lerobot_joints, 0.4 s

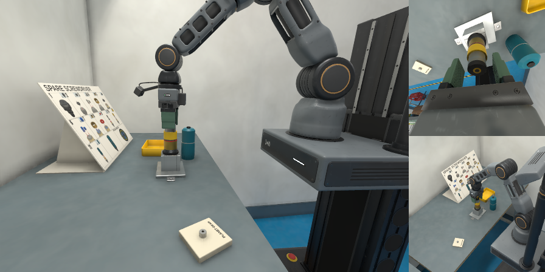R joints 8 30 105 0 46 -3, 505 -64 161, -1 0 -100, -9 -100 0, 58. Torso joints 504. Base. Camera 469 522 259, -12 -97 -23, -99 12 4
{"j1.pos": 8.2, "j2.pos": 29.9, "j3.pos": 105.1, "j4.pos": -0.3, "j5.pos": 45.7, "j6.pos": -2.8, "grip.pos": 62, "t1.pos": 504.3, "forward.pos": 0.0, "left.pos": 0.0, "turn_left.pos": 0.0}

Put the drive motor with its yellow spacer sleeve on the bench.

{"j1.pos": 8.2, "j2.pos": 31.1, "j3.pos": 105.4, "j4.pos": -0.2, "j5.pos": 44.0, "j6.pos": -2.9, "grip.pos": 62, "t1.pos": 504.4, "forward.pos": 0.0, "left.pos": 0.0, "turn_left.pos": 0.0}
